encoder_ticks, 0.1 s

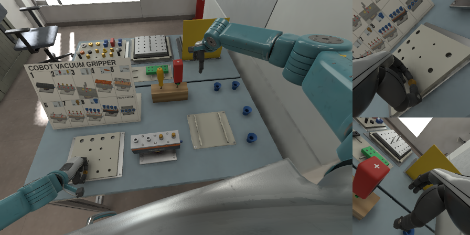R joints 75 35 -86 60 56 -49 46, 646 -301 203, 0 2 -100, 99 -16 0, 74, tips 15 2 124, 24 91 126, 7 91 125. L joints 25 58 -73 103 4 -39 70, 364 278 12, 0 0 -100, -98 17 0, 5, tips 17 -31 106, 18 -59 108, 6 -44 74. Torso joints 508. Base. Head -17 56. Camera 88 -21 673, 53 -17 -83, -30 -96 0
2902,2449,1067,2728,2680,1489,2576,74,15,2,124,24,91,126,7,91,125,2332,2709,1213,3225,2092,1607,2848,5,17,-31,106,18,-59,108,6,-44,74,508,0,0,2048,1852,2685

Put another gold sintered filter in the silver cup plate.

2902,2449,1067,2728,2680,1489,2577,75,16,2,124,23,92,126,7,91,125,2333,2712,1214,3230,2095,1603,2847,4,18,-32,105,18,-58,106,6,-44,71,508,0,0,2048,1853,2684
